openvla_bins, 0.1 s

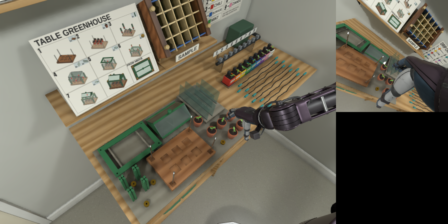R 248 55 724, -2 60 80, -49 -70 52, 81, tips 13 -10 103, 18 89 104, 3 90 105, -11 90 102, -24 88 86. Base. Camera 926, 2 -60 -80

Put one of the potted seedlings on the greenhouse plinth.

126 128 129 127 127 124 255 128 128 128 128 128 128 128 128 128 128 128 128 128 128 128 128 128 128
